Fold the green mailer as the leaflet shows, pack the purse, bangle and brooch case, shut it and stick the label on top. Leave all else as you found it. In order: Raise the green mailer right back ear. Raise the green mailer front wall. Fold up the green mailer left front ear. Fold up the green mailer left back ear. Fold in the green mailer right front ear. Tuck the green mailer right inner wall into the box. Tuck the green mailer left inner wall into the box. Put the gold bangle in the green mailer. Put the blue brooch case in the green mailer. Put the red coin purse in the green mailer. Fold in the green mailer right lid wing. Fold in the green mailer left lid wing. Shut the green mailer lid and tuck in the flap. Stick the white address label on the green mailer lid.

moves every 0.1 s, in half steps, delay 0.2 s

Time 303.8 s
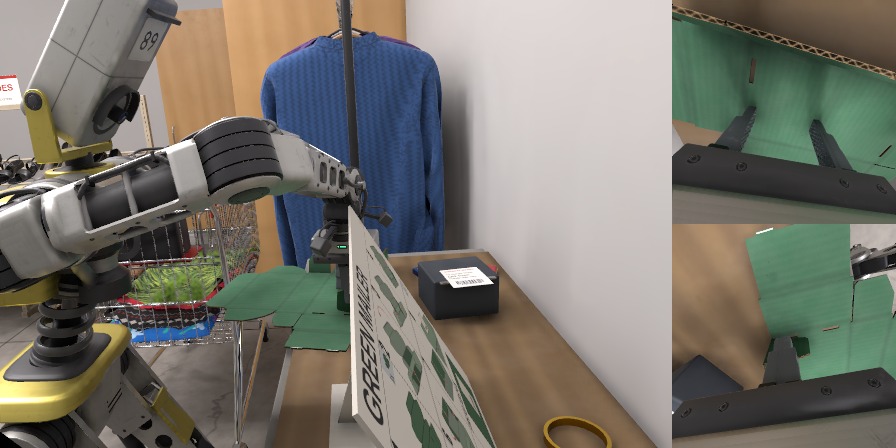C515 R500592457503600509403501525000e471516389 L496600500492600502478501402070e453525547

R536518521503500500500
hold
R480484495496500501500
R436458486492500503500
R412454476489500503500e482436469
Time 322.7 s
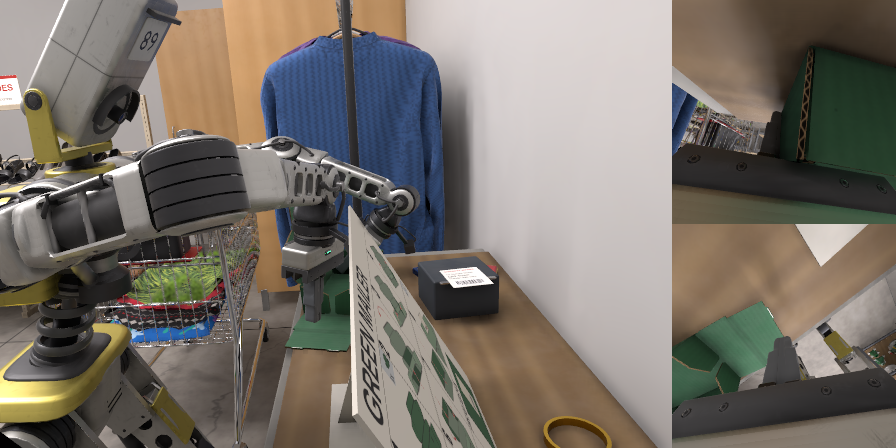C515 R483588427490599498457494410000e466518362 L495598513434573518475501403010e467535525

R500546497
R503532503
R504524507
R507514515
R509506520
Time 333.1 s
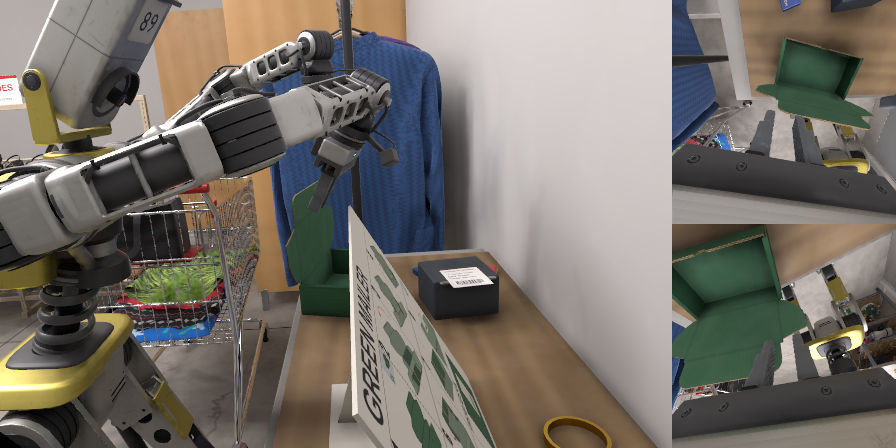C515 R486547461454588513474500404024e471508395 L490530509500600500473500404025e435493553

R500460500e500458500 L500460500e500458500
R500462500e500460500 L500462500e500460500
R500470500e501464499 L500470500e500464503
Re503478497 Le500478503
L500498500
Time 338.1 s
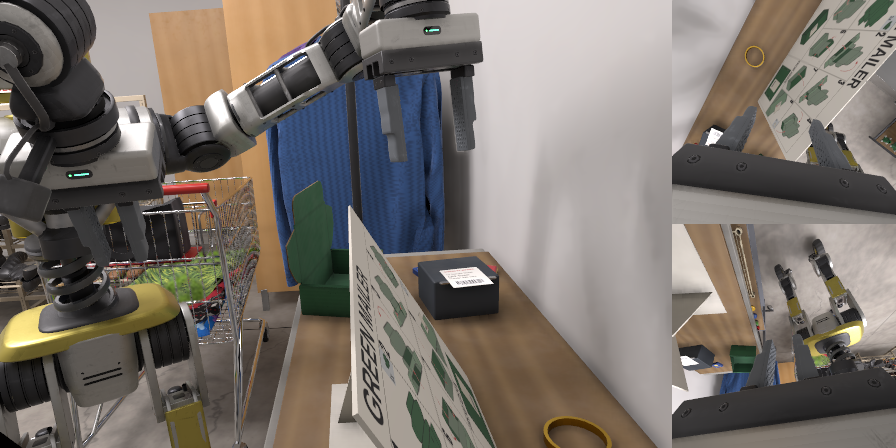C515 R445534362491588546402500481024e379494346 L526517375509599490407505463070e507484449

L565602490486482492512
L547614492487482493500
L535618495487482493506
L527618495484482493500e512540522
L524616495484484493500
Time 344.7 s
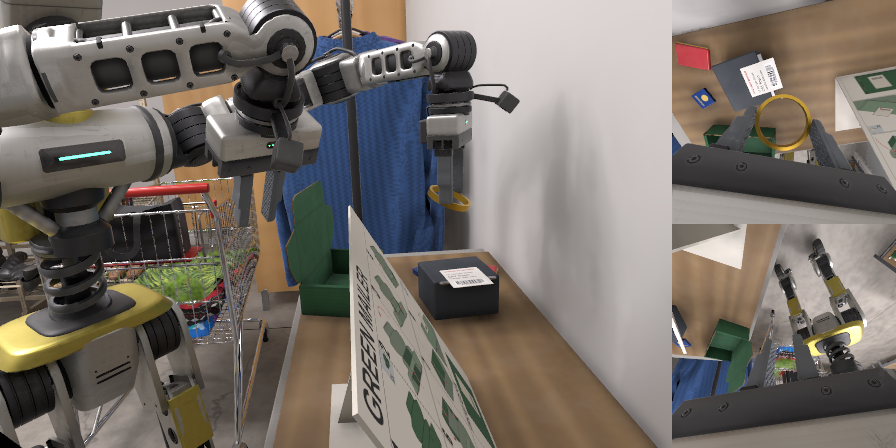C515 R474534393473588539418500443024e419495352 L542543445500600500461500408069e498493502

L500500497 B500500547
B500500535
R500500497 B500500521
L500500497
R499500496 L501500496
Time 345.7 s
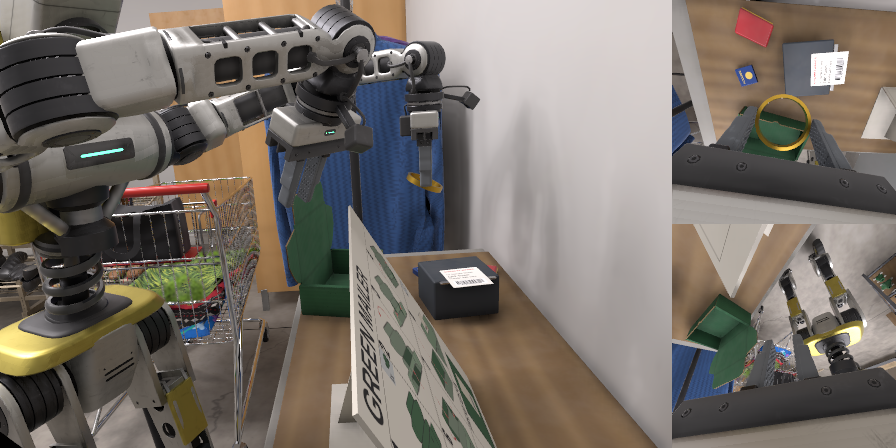C515 R482534412466588533431500427024e437495361 L539544477500600500481500402069e484493524

L487510499501526504500
L476520499502552507500
L470524499500564508500
L470522499499564510500
L470524499499564513500
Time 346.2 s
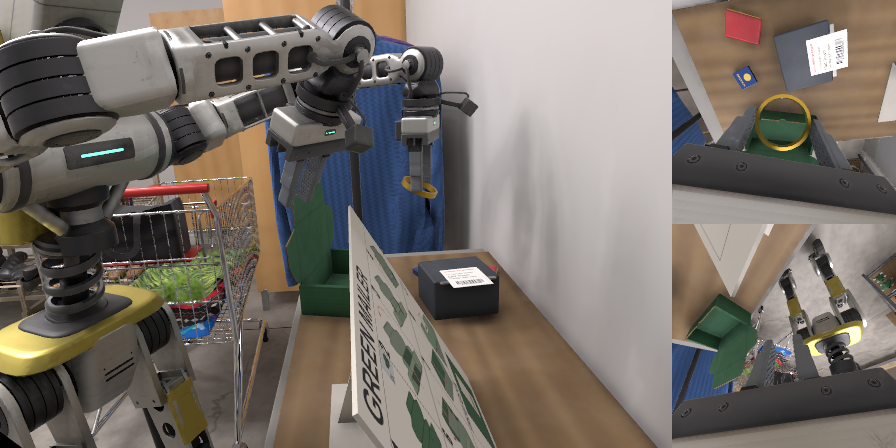C515 R482534412466588533431500427024e437495361 L535546477497600501458500409069e484494525

L470524499497564511500
L470524499496564510500
L469524501495564511500e497504506
L470522499493562513500
L472522498493562513500
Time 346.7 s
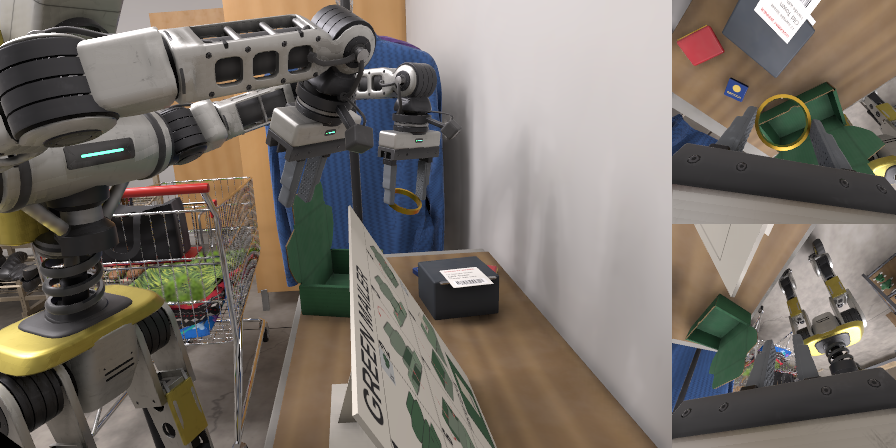C515 R482534412466588533431500427024e437495361 L527553477488599503414491449069e483498527

L470524499492564511500
L470524499492564511500
L470522499490562513500
L470522499489562514500
L470522499488562513500
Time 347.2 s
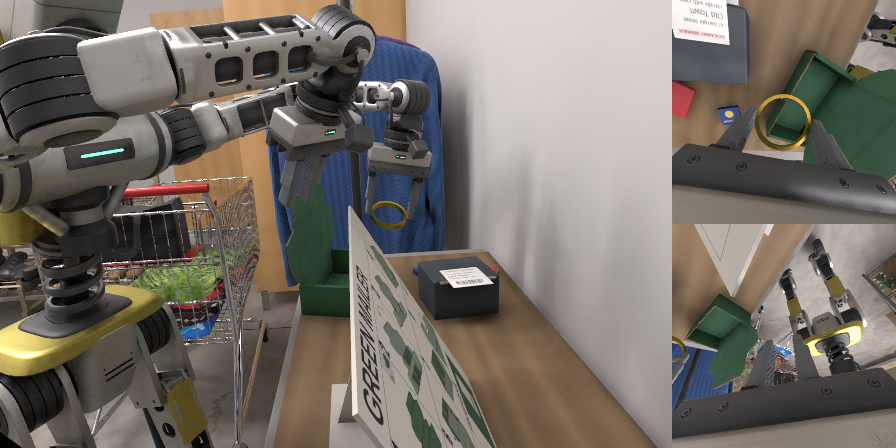C515 R482534412466588533431500427024e437495361 L519559477479598506402479506069e483501528

L470524499486562514500
L470524499485560513500e500508503
L470522499483560514500e499508504
L470522499483560514500e500510503
L470524499482560516500e500512503
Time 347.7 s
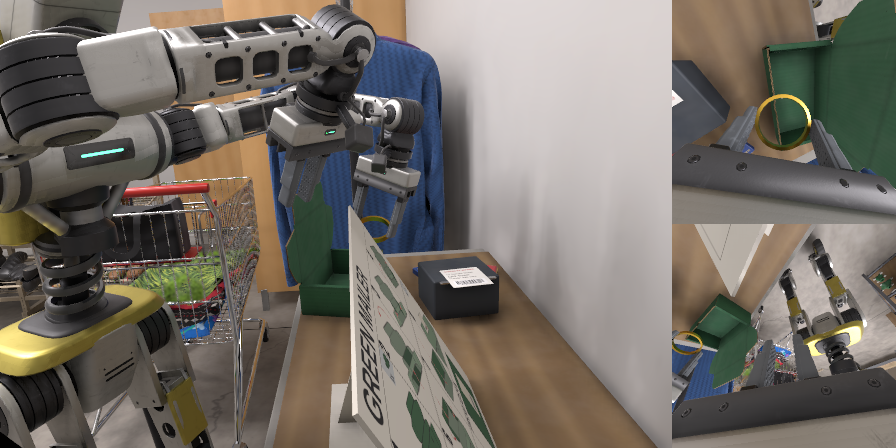C515 R482534412466588533431500427024e437495361 L511565476471595508425472560069e484504529

L472522498480560515500e500512503
L470522499480560515500e500512503
L470522499479560516500e503510497
L472524498478558517500
L472522498476558516500
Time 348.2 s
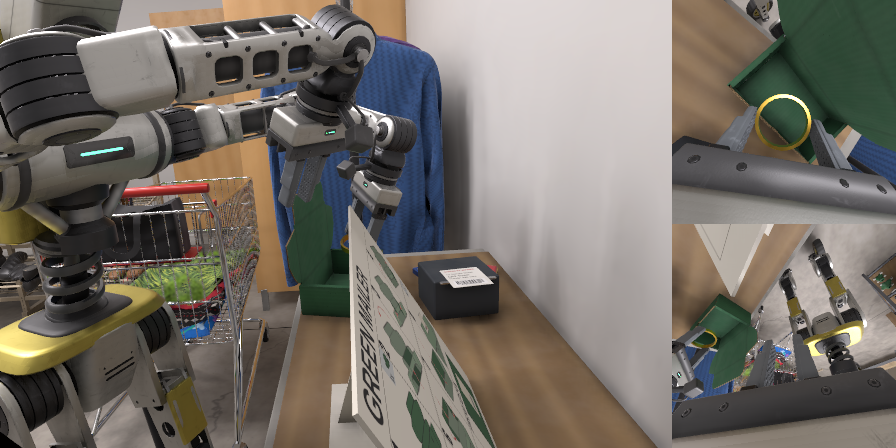C515 R482534412466588533431500427024e437494361 L503571476463592510473478594069e484507529

L472520501476556516500
L477518500480546512500
L483514500486532509500
L490506499492518506500
hold
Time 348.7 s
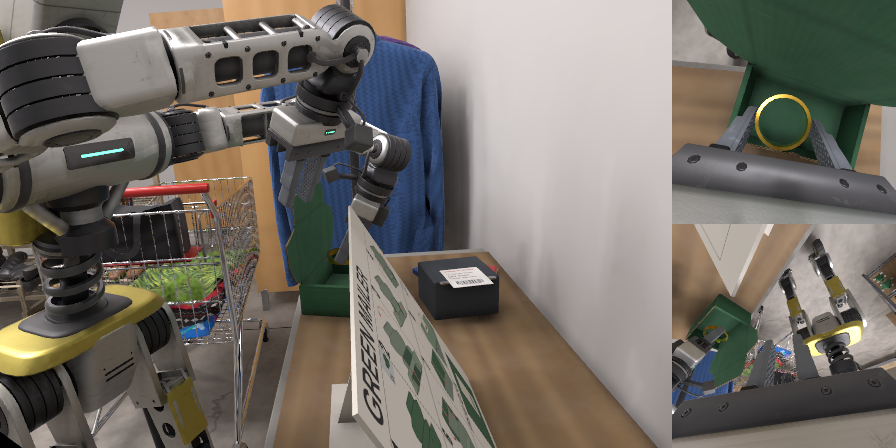C515 R482534412466588533431500427024e437495361 L496577476456589512522497598069e484511529

hold
hold
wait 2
L503500500
hold
hold
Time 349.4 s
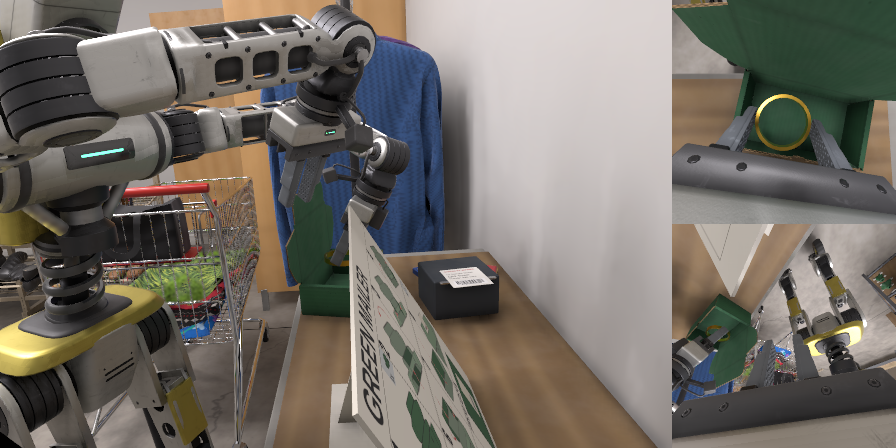C515 R482534412466588533431500427024e437495361 L496577476454588512526500596069e484511529

hold
L489524500
L480550500
L486564500
L496566499e508516489
L500562500e508516486
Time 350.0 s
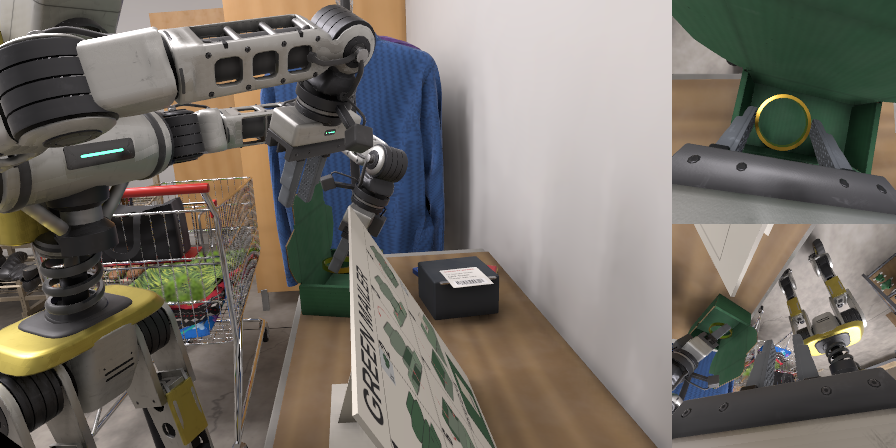C515 R482534412466588533431500427024e437495361 L494582476454588513527500596069e484513529

L500550500e505514491
L500536500e503510494
L501522499499500499510
L500512500500500500507
hold
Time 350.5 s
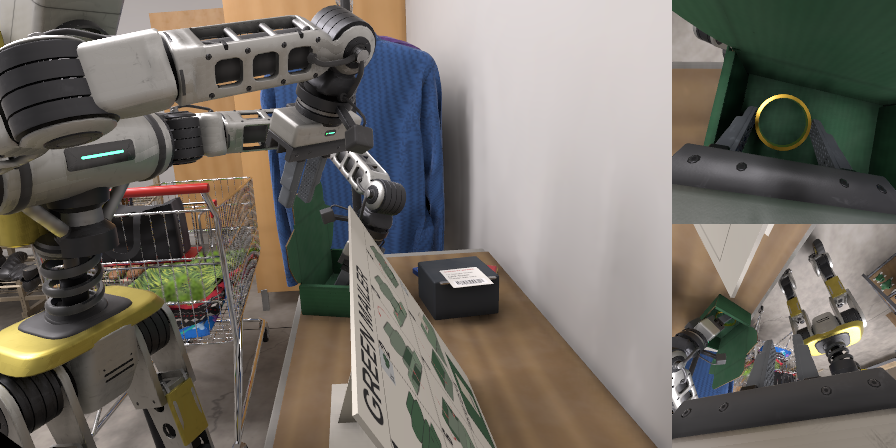C515 R482534412466588533431500427024e437495361 L493597476454588512526500596069e486517526

hold
hold
hold
L500470500
L500440500
L501418499
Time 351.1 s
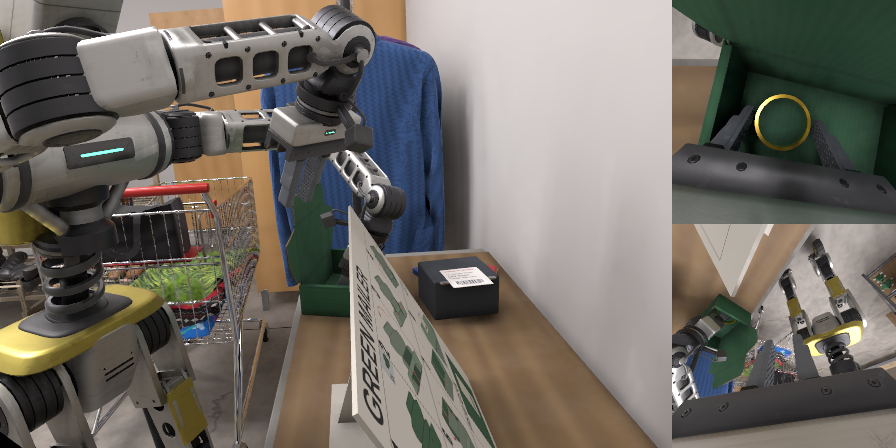C515 R482534412466588533431500427024e437495361 L493598476454588513526500596076e486518525

L506408503501498499500
L529408516501486493500
L557416533503472489500
L577432547504466487500e482476522
L589448552504464484500
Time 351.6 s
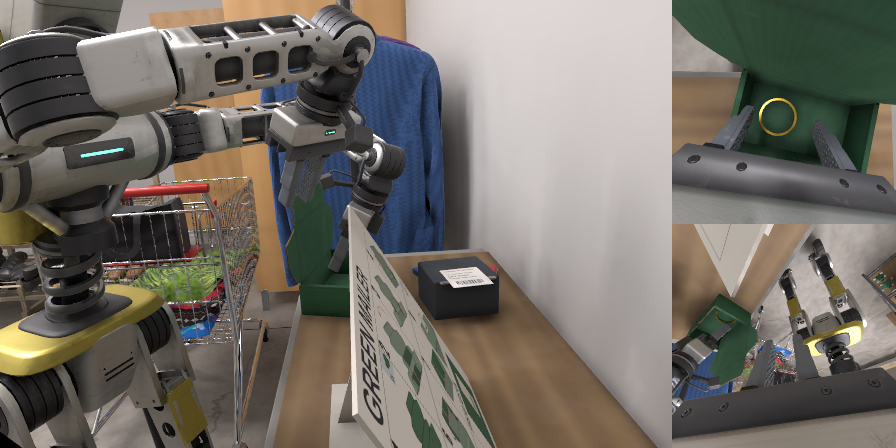C515 R482534412466588533431500427024e437495361 L496578477456589511522499597076e483512531

L594468555503464486500
L597486558501464487503
L600508558501464487500
L599526556501464487500
L594546552500464489500
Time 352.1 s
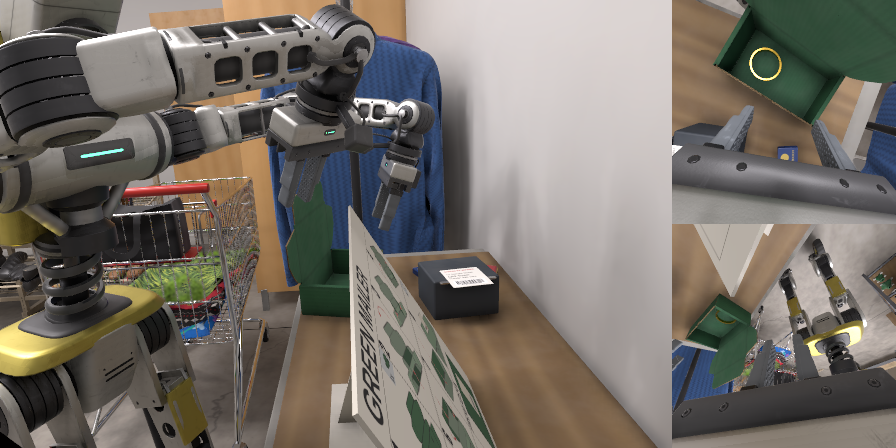C515 R482534412466588533431500427024e437495361 L519565491466594500489496599079e480508534

L584560548500464489500
L564560537500470492500
L544550523500478494500
L524530509500488494500
L509512503
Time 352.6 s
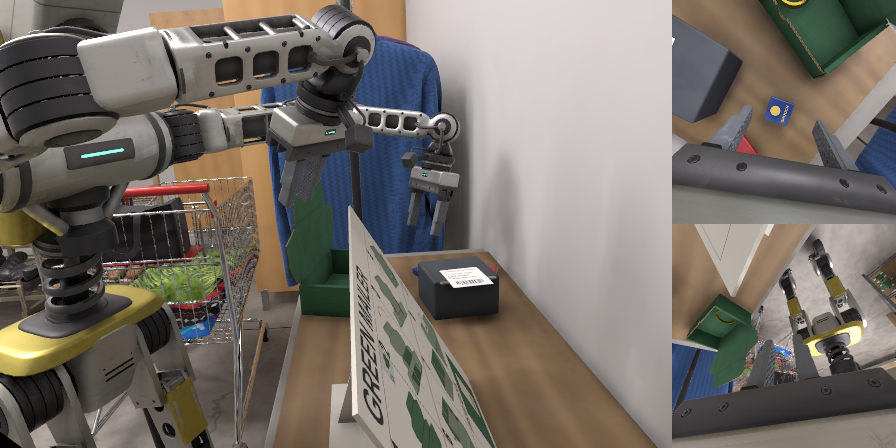C515 R482534412466588533431500427024e437495361 L542576504476597490458499591079e486513527

hold
hold
L494534494500522500500
L488568489500540500500e512518481
L488580489501530501500
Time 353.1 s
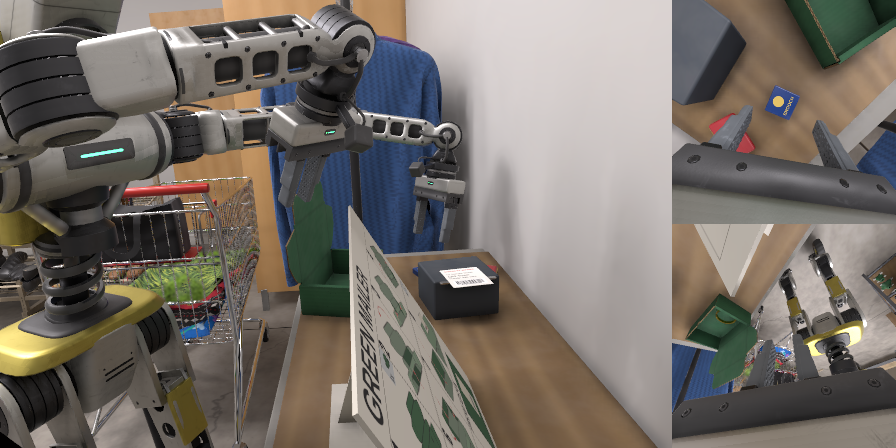C515 R482534412466588533431500427024e437495361 L545580505479597489453500588079e487514525

L491570495500512500500
L493552499
L496532499
L497518497
L499510499500498500467
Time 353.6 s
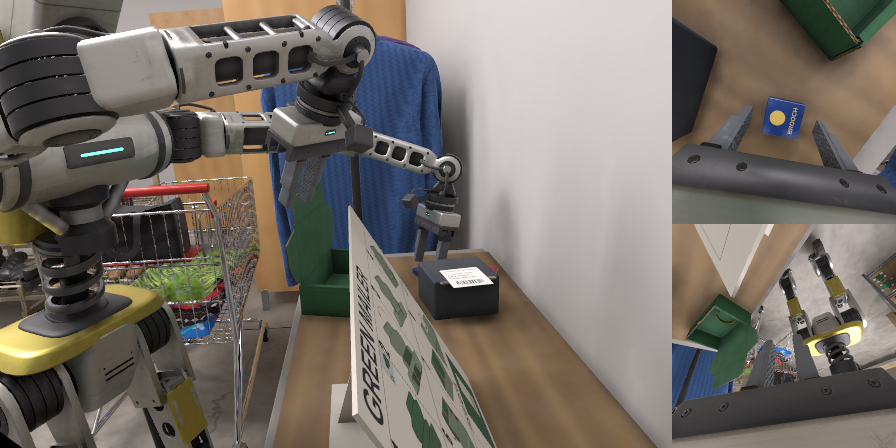C515 R482534412466588533431500427024e437495361 L542597504477597493471500596079e488520521

hold
L500500500500500500500
hold
hold
L500500500500500500496
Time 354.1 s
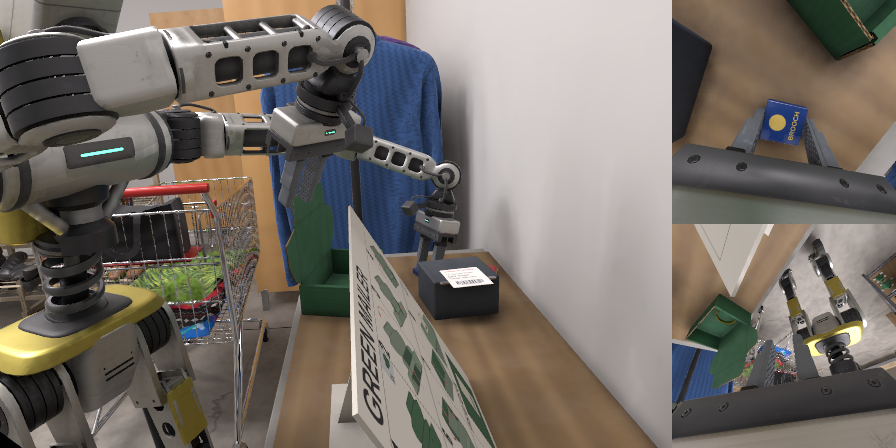C515 R482534412466588533431500427024e437495361 L542600503477597493471500596049e488522521

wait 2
L503480500
L506458503
L510432504
L506420503501502501500
L482420499501514504500
L452432492502528510500
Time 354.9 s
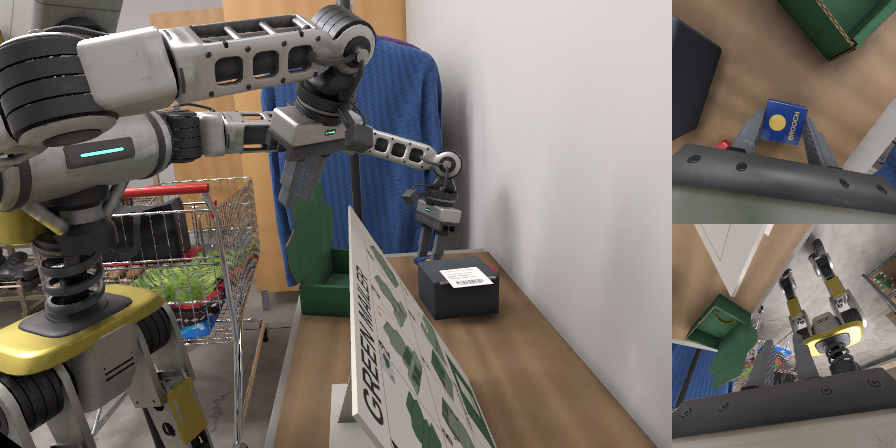C515 R482534412466588533431500427024e437495361 L543592504477597493471500596049e488518522

L426456487503534514500
L412476485502534516500
L406490485500532517500
L405496483500532517500
L403500482499534518500
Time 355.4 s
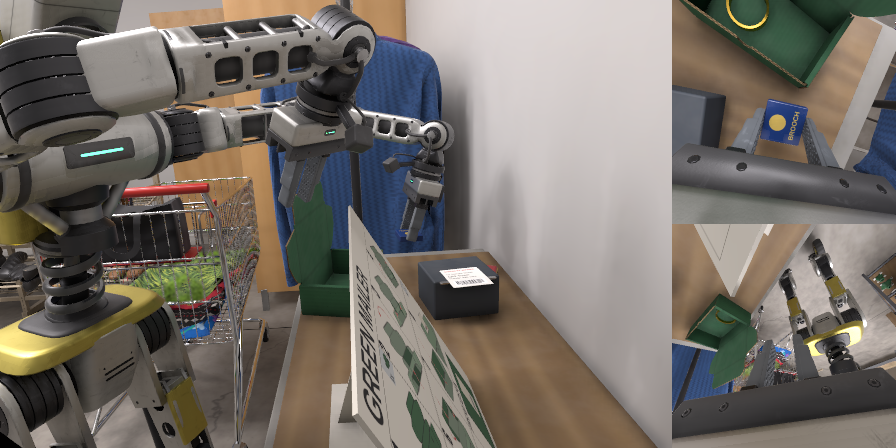C515 R482534412466588533431500427024e437495361 L529577501468595501494497600049e483512531

L408500483497532517500e482500522
L423504487497526514500e485496516
L446506490497518511500
L473506493
L491502497499502504500
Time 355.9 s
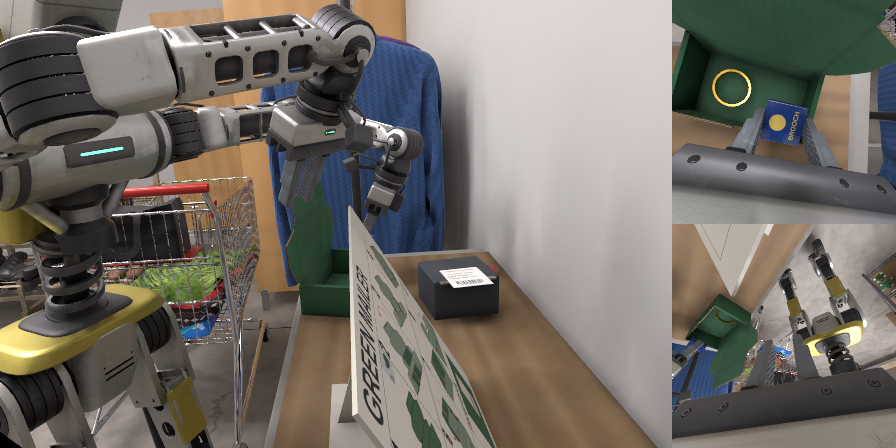C515 R482534412466588533431500427024e437495361 L506576498457590511523498597049e477511539

hold
hold
L492524503
L482550507
L485564507
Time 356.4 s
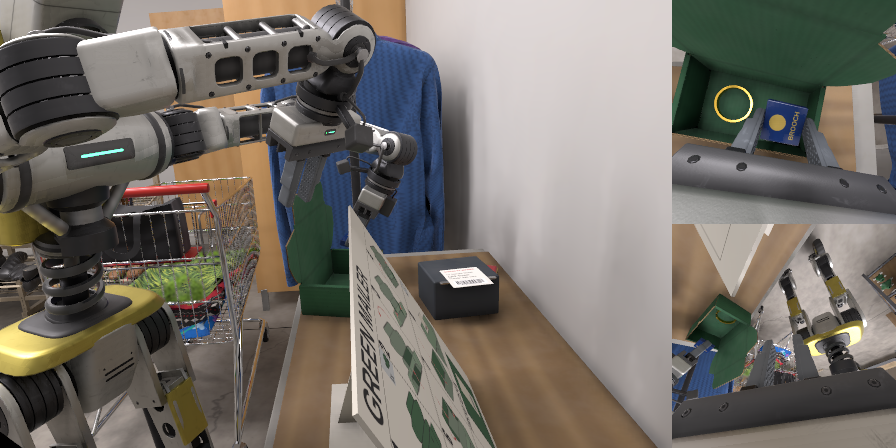C515 R482534412466588533431500427024e437495361 L502577497454588512526500597049e477512539

L496566501
L500560500
L500550500
L500534500
L500522500501500499510
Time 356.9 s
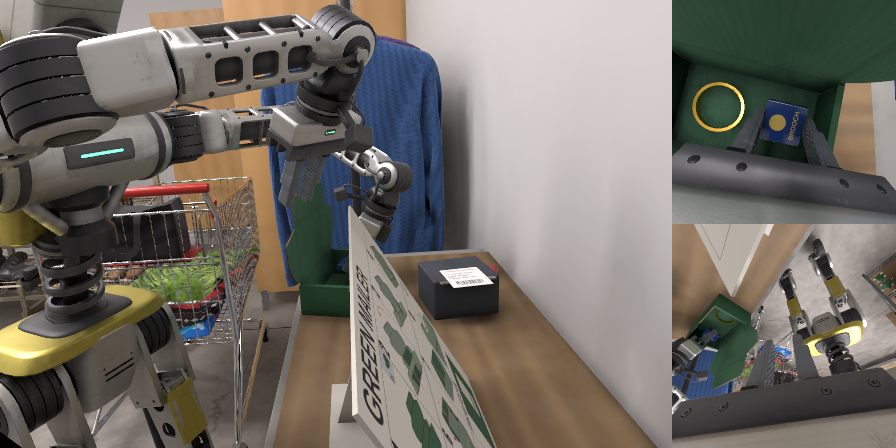C515 R482534412466588533431500427024e437495361 L500592498454588512526500597049e478516538

L501512499500500500507
L500504500500500500500
hold
hold
hold
